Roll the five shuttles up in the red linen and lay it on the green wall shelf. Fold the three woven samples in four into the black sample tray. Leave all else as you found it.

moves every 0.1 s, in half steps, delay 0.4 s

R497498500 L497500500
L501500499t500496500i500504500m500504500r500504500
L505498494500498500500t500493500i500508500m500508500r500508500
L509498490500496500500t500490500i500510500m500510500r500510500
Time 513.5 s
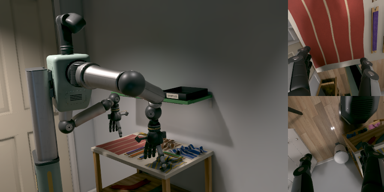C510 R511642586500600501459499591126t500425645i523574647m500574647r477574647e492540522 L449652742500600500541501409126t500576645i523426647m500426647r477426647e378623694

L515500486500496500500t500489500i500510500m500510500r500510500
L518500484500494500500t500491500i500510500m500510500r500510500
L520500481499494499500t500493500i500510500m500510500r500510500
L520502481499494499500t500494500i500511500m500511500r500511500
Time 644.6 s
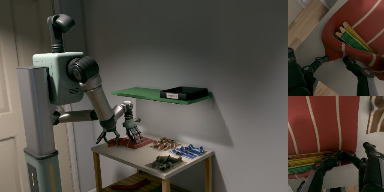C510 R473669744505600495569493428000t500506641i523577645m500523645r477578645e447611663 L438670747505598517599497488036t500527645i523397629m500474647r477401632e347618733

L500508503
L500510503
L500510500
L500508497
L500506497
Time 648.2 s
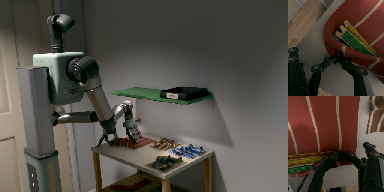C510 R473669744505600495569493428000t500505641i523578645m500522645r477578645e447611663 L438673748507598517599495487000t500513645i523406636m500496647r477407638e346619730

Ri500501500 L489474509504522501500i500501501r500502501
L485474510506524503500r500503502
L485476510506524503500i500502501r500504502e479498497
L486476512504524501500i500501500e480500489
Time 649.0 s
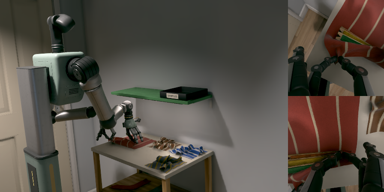C510 R473669744505600495569493428000t500505641i523578645m500522645r477577645e447611664 L434663751511597521592498460000t500513645i523414642m500496647r477415642e339617734

Rt500509495m500487496 L504484523501524501500i500504502r500504502
Rt500511493m500484494 L506490522500520503500i500504502
Rt500512492m500481492 L509494522499516504500
Rt500514491m500479491 L514496524497514503500
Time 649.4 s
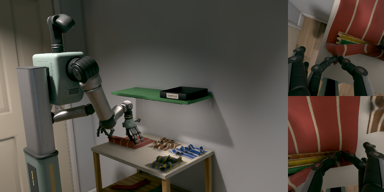C510 R473669744505600495569493428000t500504642i523578645m500521644r477577645e447611664 L434658756515597520583499444000t500513645i523418643m500496647r477419643e338618728

L515498525497512503500r500501500
L516498523497510503500
L518498525499508504500
L519498523497506506500
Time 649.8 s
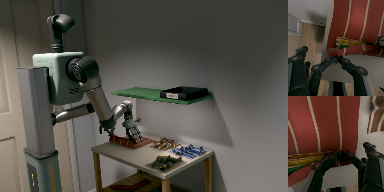C510 R472669744505600495569493428000t500504642i523578645m500520644r477577645e447611664 L436657761515597516574500433000t500513645i523422645m500497646r477422645e344620723

L519504521496504504500
L519510518497502506500
Rm500480492 L519514515496500507500
L516518515496500507500
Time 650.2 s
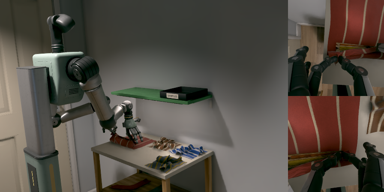C510 R473669744505600495569493428000t500505642i523578645m500520644r477577645e447611664 L440657766513598513569500428000t500513645i523422645m500497646r477423645e352620722

Rt500510494i500499500m500485495 L515520514496500507500
Rt500504498m500494499r500499501 L513520512493500510500
Rt500503499m500497499 L510520510492500512500
L509518505493500510500
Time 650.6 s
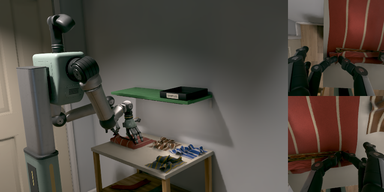C510 R473669744505600495569493428000t500505642i523578645m500520644r477577645e447611663 L444661770508599510569501427000t500513645i523422645m500496646r477423645e360619725

Ri500501500m500496499r500501500 L504514501496500507500
L501510501497500506500
Rt500503498
hold
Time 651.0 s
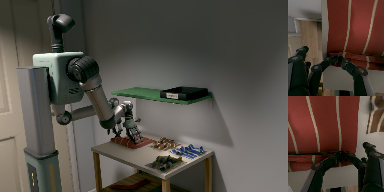C510 R473669744505600495569493428000t500504642i523577645m500521645r477577646e447611663 L446666773500600504568503427000t500513645i523422645m500496646r477423645e367617727

hold
Rt500502499i500501499m500496499r500500499 L499500499t500479489i500499500m500528481r500499500
Rt500490502i500509495m500501500r500508496 Lt500491495i500492496m500512491r500491496
Rt500472503i500514492m500508501r500516491 Lt500510499i500485491m500486499r500486492
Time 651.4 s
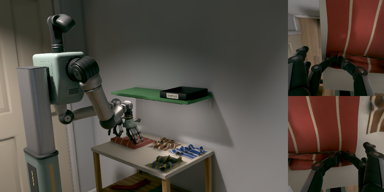C510 R473669744505600495569493428000t500504642i523578645m500521645r477578645e447611663 L447667773498600503568503427000t500513645i523422645m500496646r477423645e369617728

Rt500468503i500519489m500512502r500517490 Lt500521500i500478485m500472500r500480487
Rt500475501i500516489r500513491 Lt500524501m500469502r500482487
Rt500480500i500511491r500512491 Lm500480501
Ri500504496 Lt500513500m500492500
Ri500503498 Lt500509500
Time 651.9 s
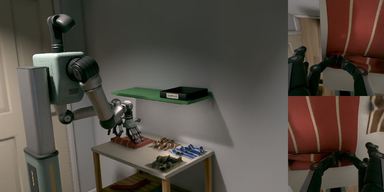C510 R473669744505600495569493428017t500490645i523588640m500525645r477588640e447611663 L447667773498600503568503427006t500515644i523412640m500492645r477413640e369617728

hold
Ri500504496 Lt500499500
Ri500503497 Lt500496500
hold
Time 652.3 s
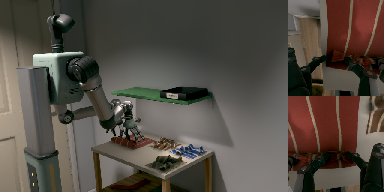C510 R473669744505600495569493428048t500467645i523598633m500533647r477602630e447611663 L447667773498600503568503427052t500536645i523398630m500467646r477398629e369617728

hold
R501502501 L504502501t500498500
R506504505 L507504504
R510504510 L509504508
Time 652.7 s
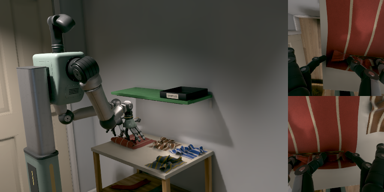C510 R473669744505600495569493428050t500465645i523601630m500533647r477603629e447611663 L447667773498600503568503427053t500537645i523398630m500467646r477398629e369617728

R513502509503500500500 L510504512
R515498511508500497500 L513500512504500496500
R519496509511500494500 L515496514508500488500
R521496506512500492500 L512496514509500487500
